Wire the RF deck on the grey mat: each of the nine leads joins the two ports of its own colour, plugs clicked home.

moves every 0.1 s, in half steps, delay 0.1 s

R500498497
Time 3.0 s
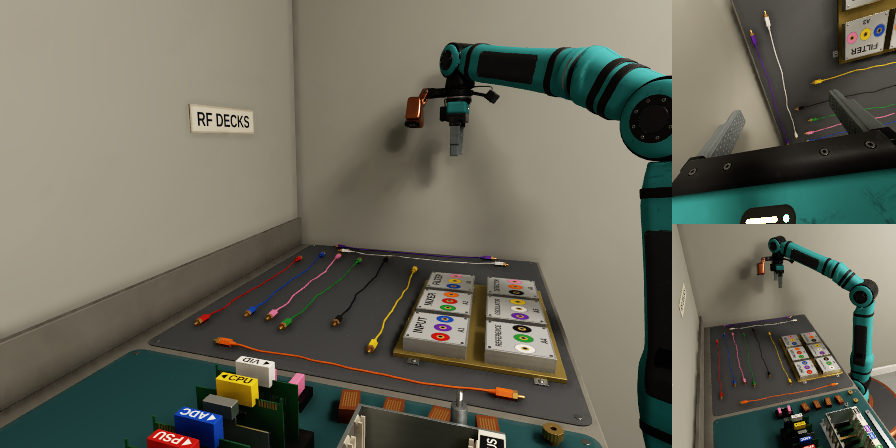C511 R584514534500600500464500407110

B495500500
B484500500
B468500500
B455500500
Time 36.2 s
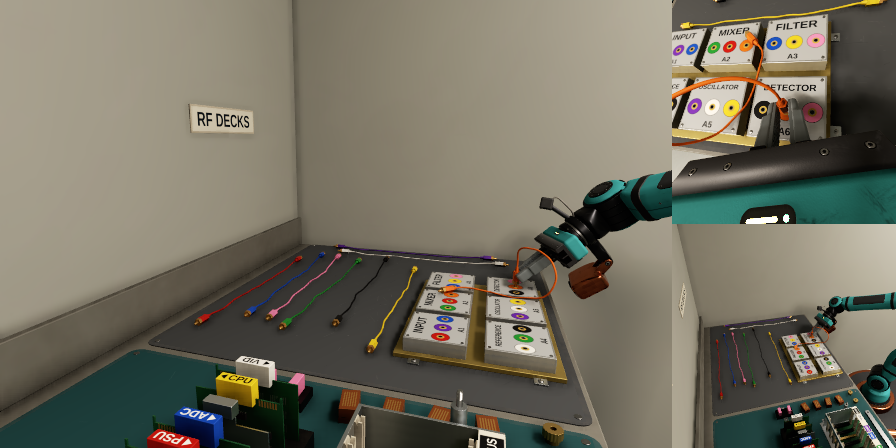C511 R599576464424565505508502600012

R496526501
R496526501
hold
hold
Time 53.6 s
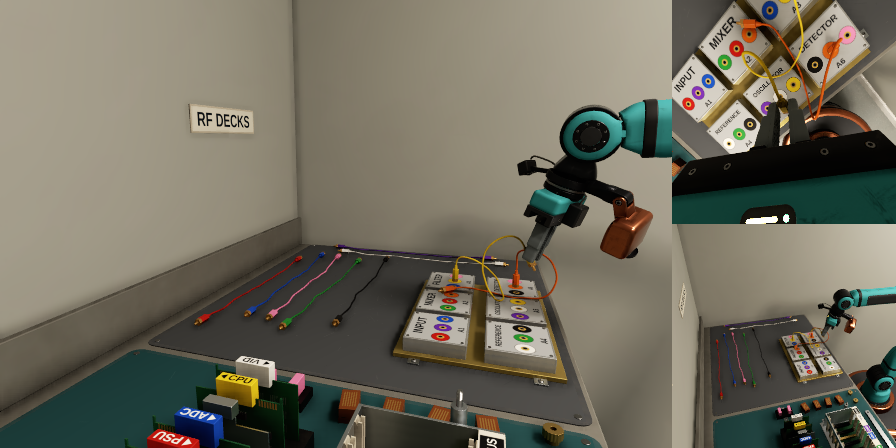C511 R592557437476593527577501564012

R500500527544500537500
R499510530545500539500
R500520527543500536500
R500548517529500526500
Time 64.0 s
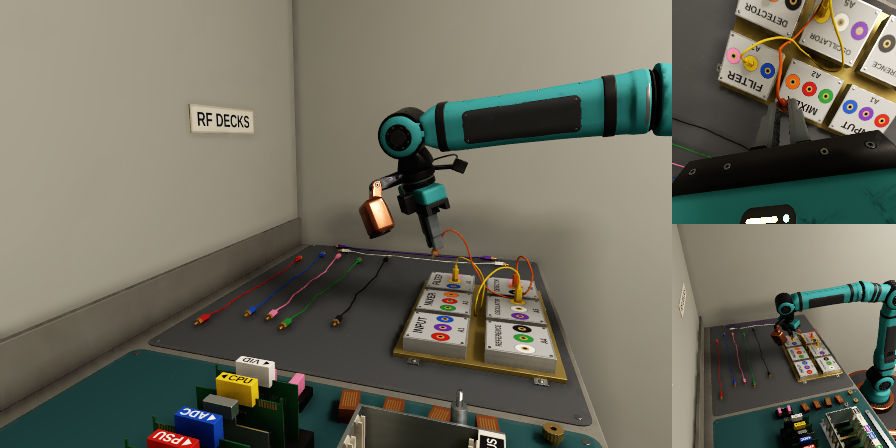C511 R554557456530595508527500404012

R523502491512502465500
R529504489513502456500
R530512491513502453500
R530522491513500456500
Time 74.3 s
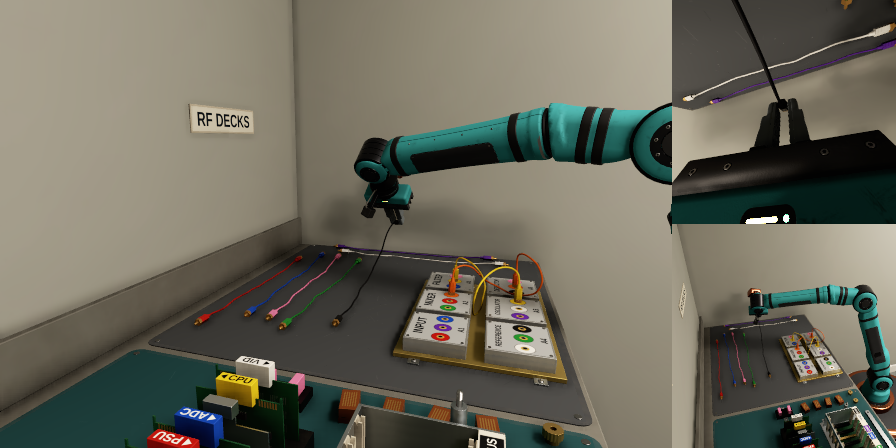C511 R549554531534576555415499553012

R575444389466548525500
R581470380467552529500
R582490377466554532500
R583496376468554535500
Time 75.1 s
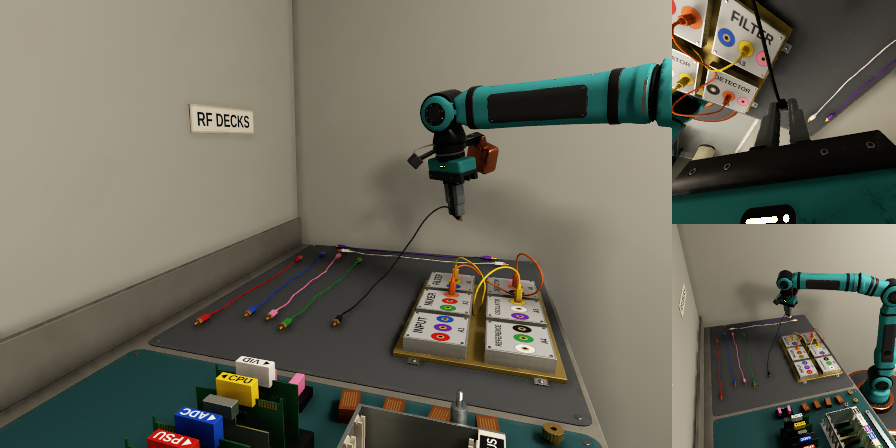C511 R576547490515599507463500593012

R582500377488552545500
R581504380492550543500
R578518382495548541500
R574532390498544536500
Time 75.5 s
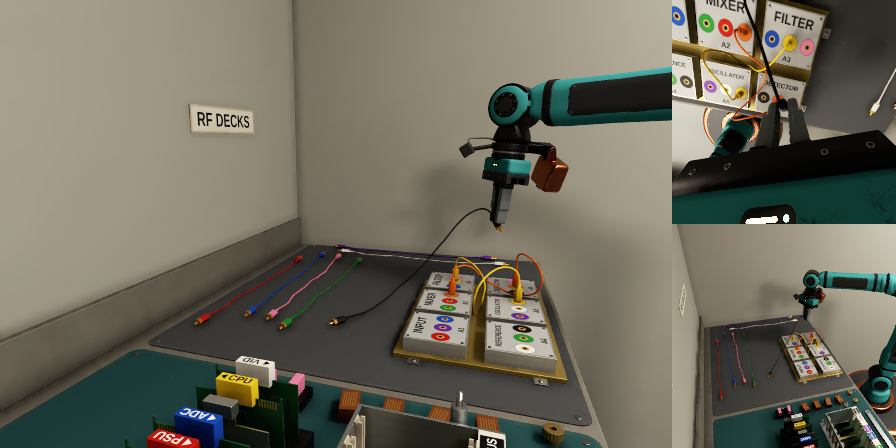C511 R590547467487599500495500600012

R562542408501534529500
R549544431502524520500
R528532460
hold
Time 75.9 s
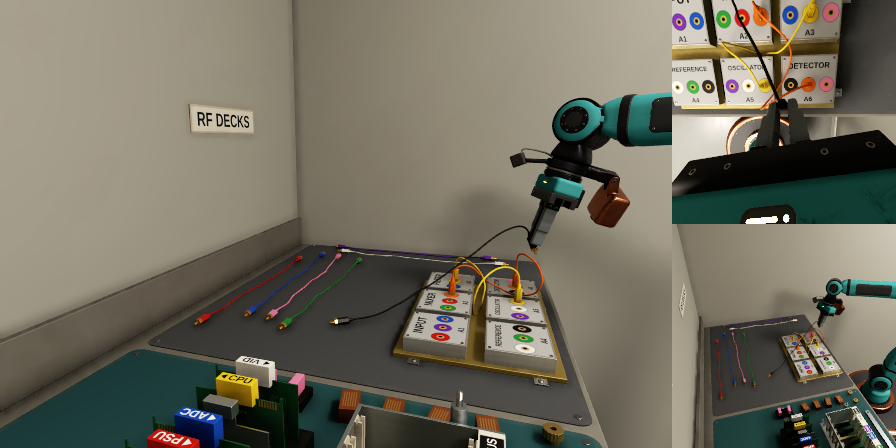C511 R601555451470595505516500599012

R503500498500500500500
hold
hold
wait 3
R503500500
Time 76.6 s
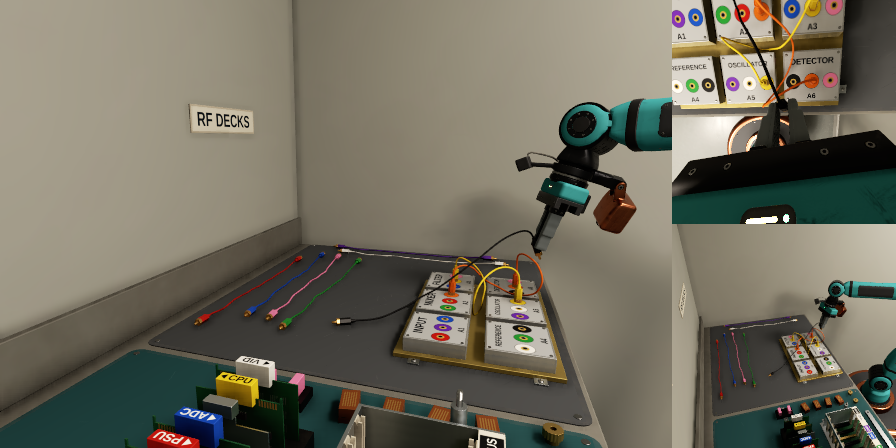C511 R602556450470595505517500599012

hold
hold
hold
R491500511503500518500
R478504524504500536500
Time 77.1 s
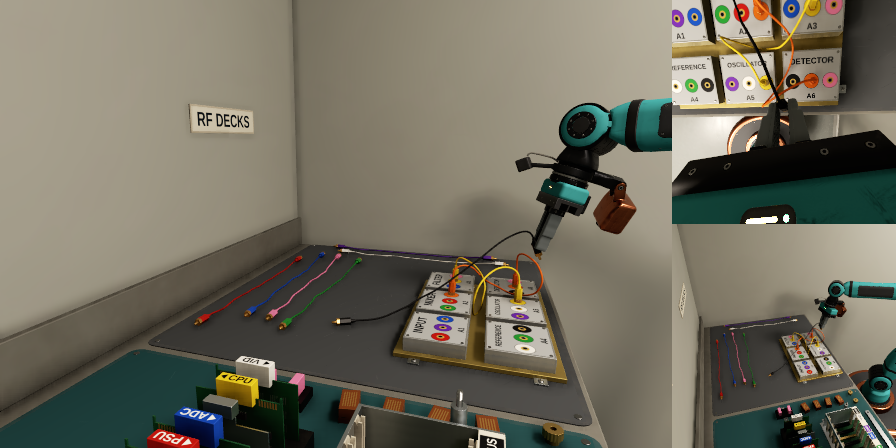C511 R602556451470595505517500599012

R469514532507500551500
R468526535509502553500
R480552527508502539500
R492576513504502519500
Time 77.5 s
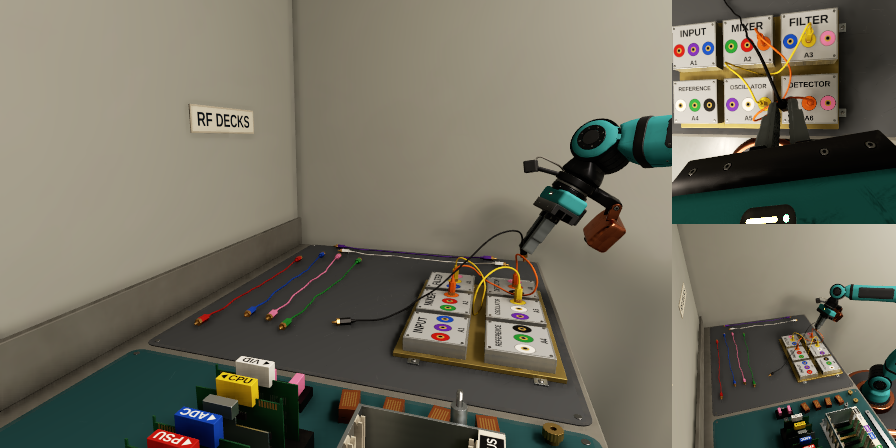C511 R596560456442581509517501599012

R500576503
R503558500
R503534500
R502520499
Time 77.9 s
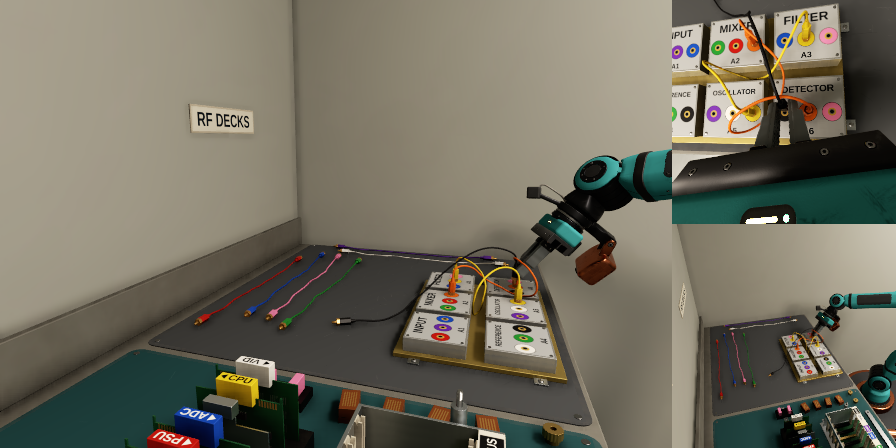C511 R595572457438578510517501599012

R502512499
R502508499
hold
hold
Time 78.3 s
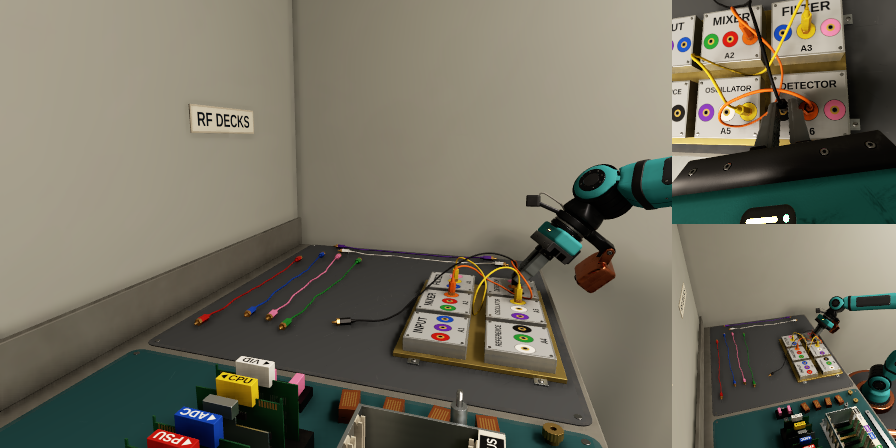C511 R595575457438578510517501599012

hold
R500500500
R503498500
R510496500
R517496500
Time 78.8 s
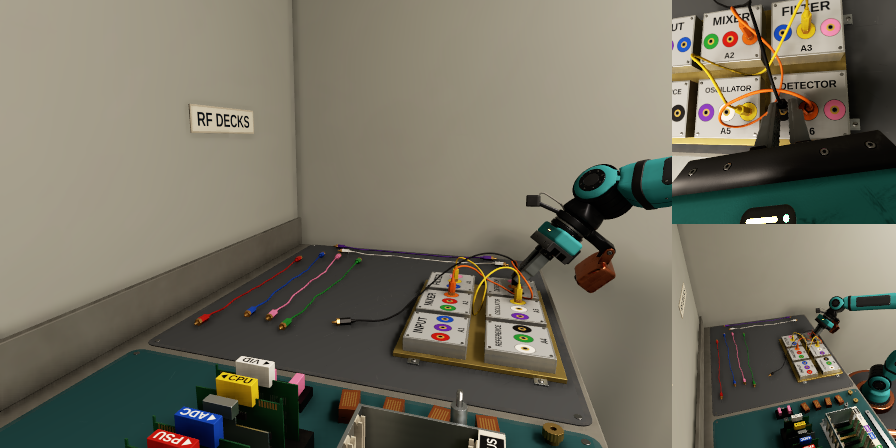C511 R595575457439578510517501599012

R523496498
R524498500
R517498500
R506498498
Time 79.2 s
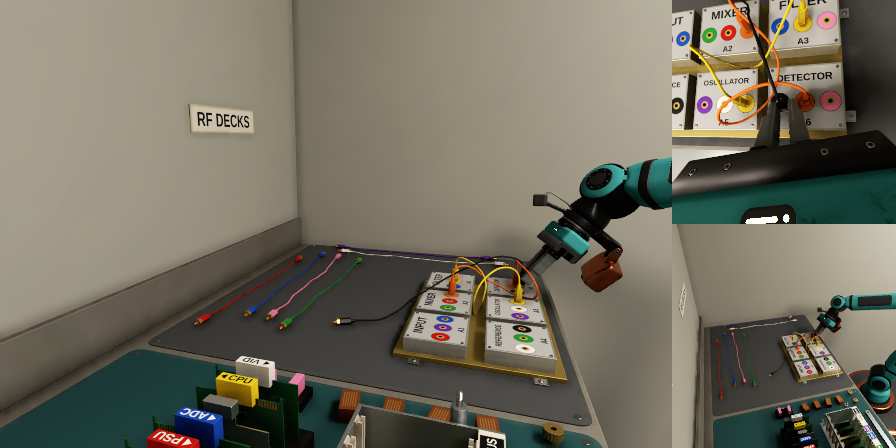C511 R599575457439578510517501599012

R488496494
R477496489
R479496491
hold
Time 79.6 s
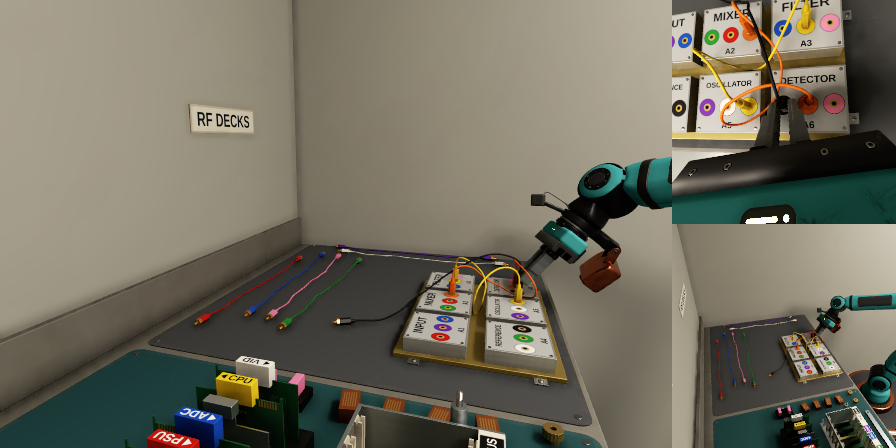C511 R596575456439578510517501599012

hold
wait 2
R503500500501500502500
R502502499
R502506499
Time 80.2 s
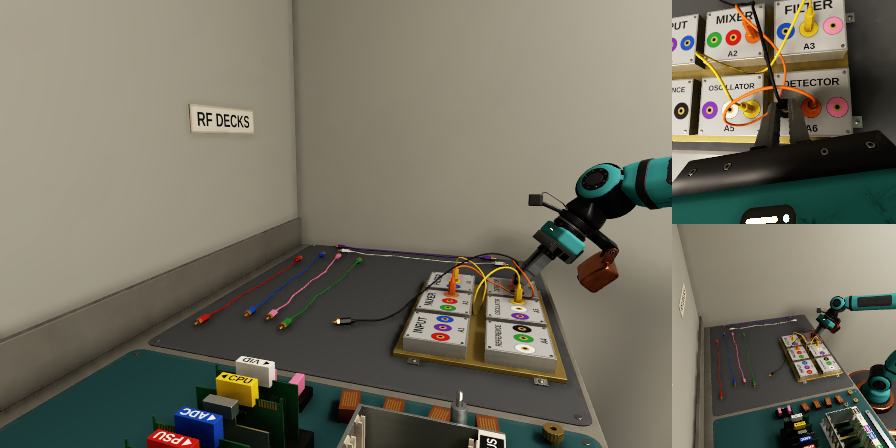C511 R596575456439578510517501599012

R500508500
R500510500
hold
hold
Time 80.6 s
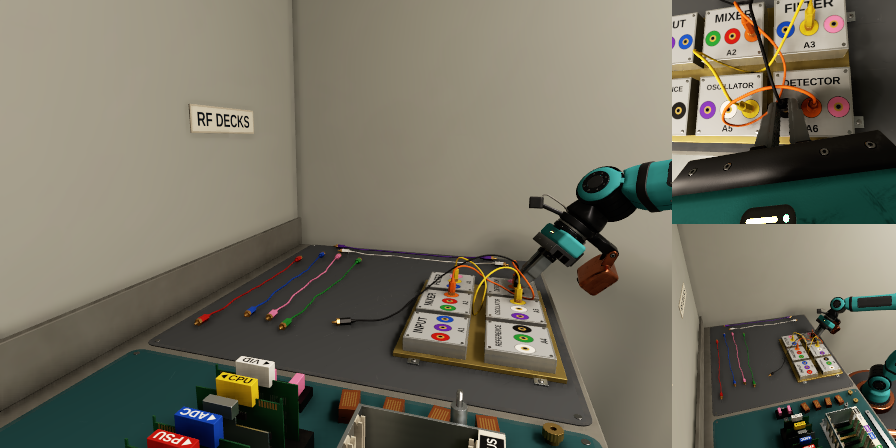C511 R596576456438578510517500599012

hold
R498508501
R498512501
R498516501
R497518500
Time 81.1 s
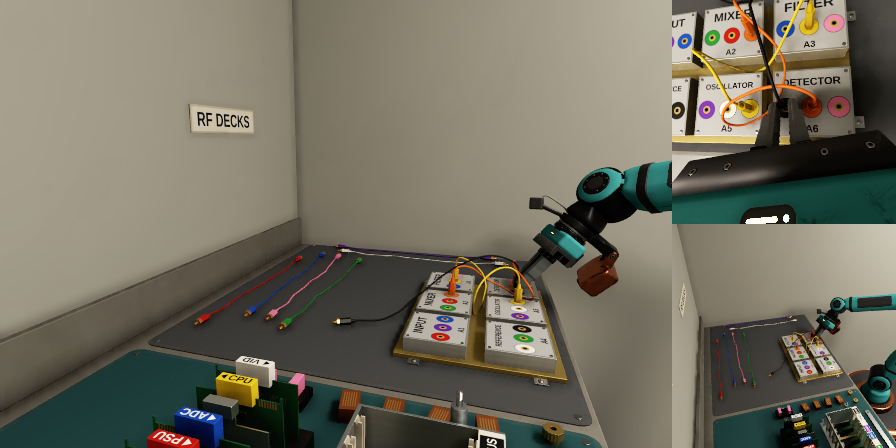C511 R596576456438578510517500599012

hold
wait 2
R496514501
R496516501
hold
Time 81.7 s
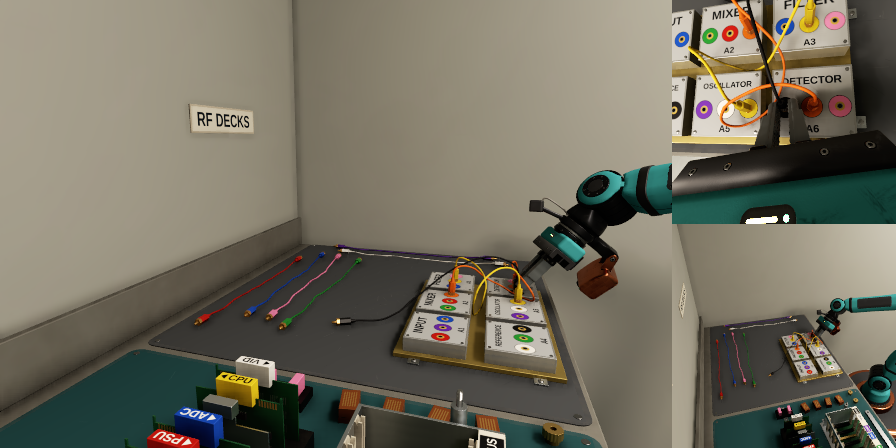C511 R596577456438577511517500599012

hold
R500506500
R502496499
R502494499
hold
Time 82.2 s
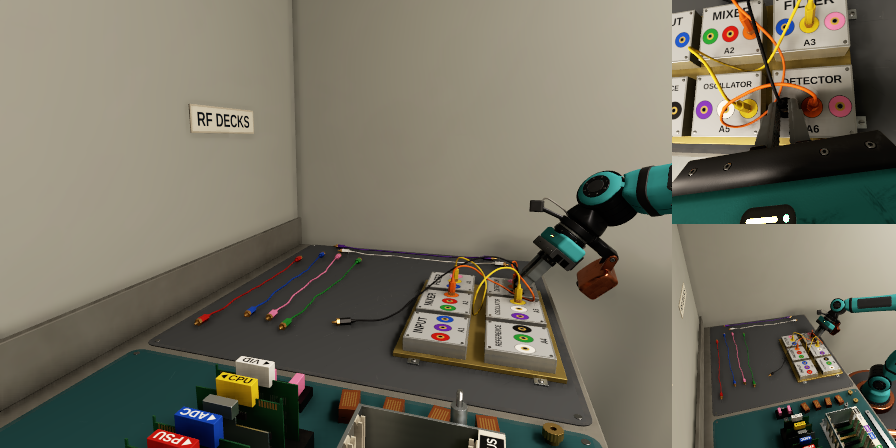C511 R596577456438577511517500599012

hold
R503494498500500500510
R503494498500500500509
hold
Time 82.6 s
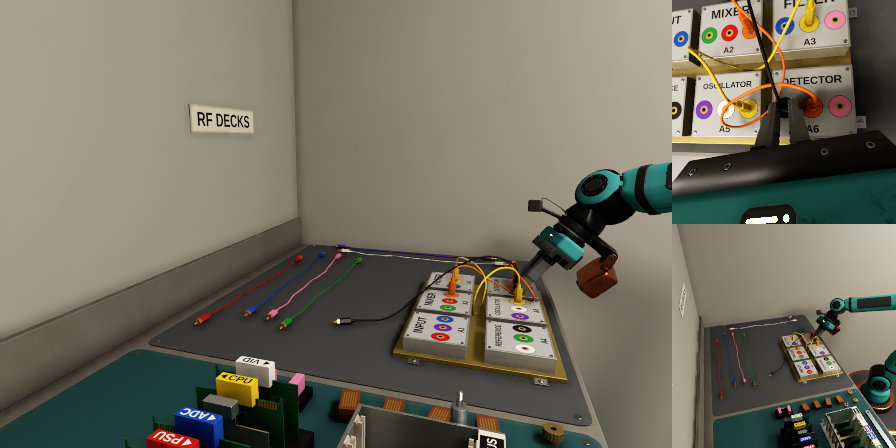C511 R596577456439578511517500599012

hold
hold
hold
R520478498
R540456494
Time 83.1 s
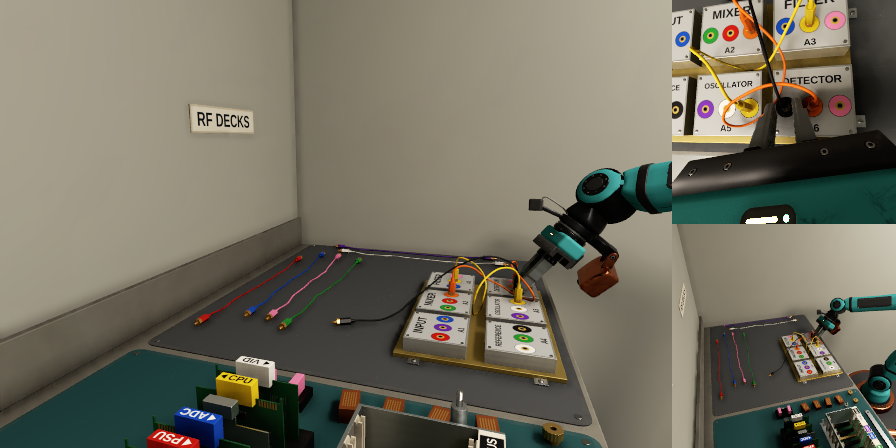C511 R596577456439578510517500599021

R566446489500500493500
R579448487497500482500
R566428489494500465500
R539400492492496451511
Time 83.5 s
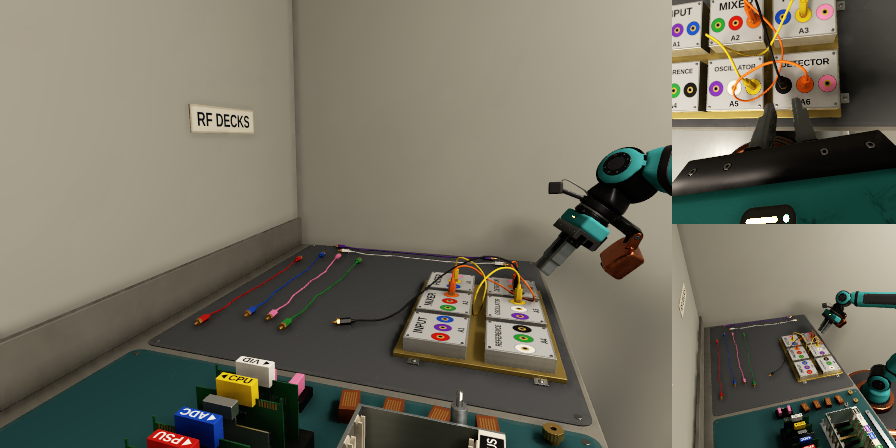C511 R609565453447584509517500599021

R491384494495480455500
R451388493498460467500
R423414489500444476500
R411440485502436479500
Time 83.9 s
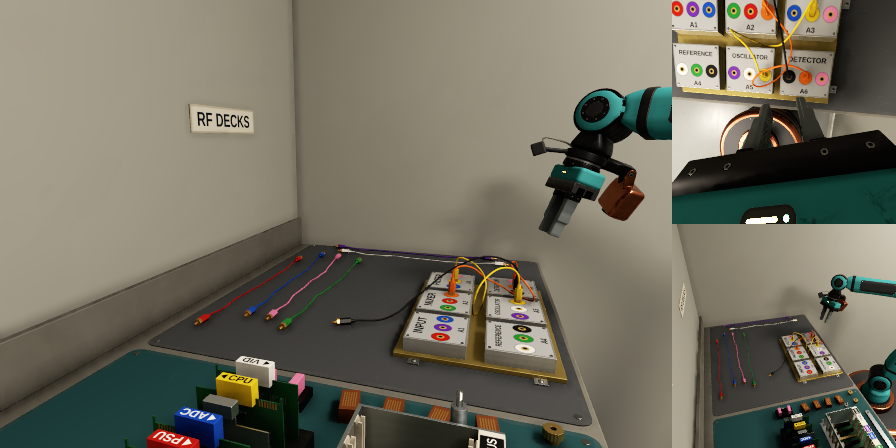C511 R605547452466594501501499600032

R411464485502432479500
R418478485505432479500
R426490486506434481500
R432496487510434483500
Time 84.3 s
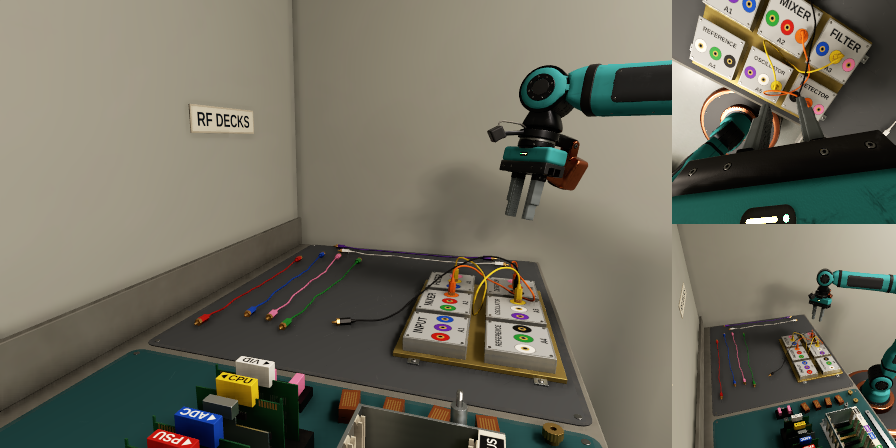C511 R589541450482598492459500591032

R435498488511434485500
R435498488514434485500
R436498487515434487500
R435498488517434490500
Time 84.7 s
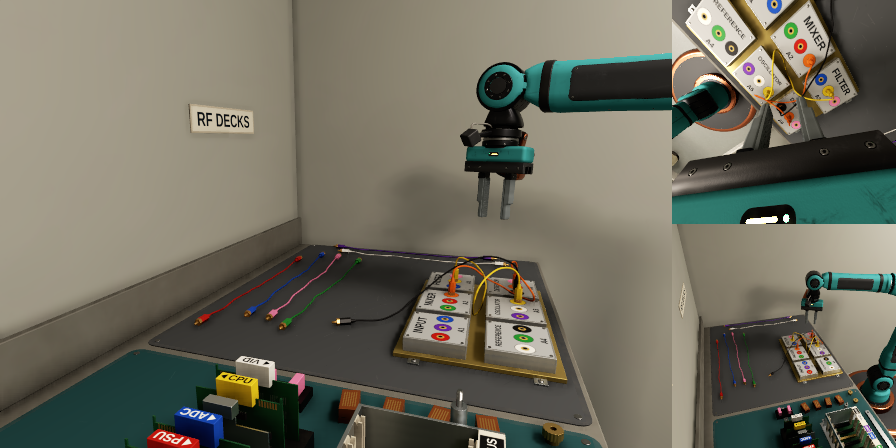C511 R577541448496600495425500566032

R437498488519436492500
R436498489520436493500
R436498489521436495500
R435498488520434498500
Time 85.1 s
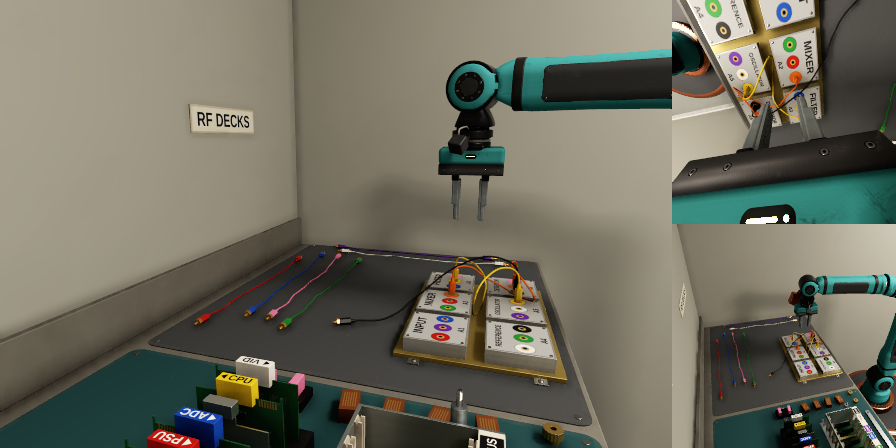C511 R564541446502600507404500529032

R437498488522434499500
R436498489521434502500
R436498489521436505500
R436498489519436506500
